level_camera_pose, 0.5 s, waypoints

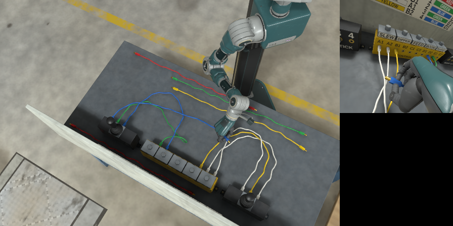R 139 1653 527, 9 96 -25, -82 -7 -57, 0, tips 19 35 106, 19 56 107, 6 45 63, -10 42 56, -22 41 51. Base. Camera 1760, -8 92 38, 100 9 0
R535913382509596475418493443000t500500500i500500500m500500500r500500500l500500500 B500500500

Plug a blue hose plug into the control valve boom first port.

R503917385485595473402483495000t503524484i505478484l501499501
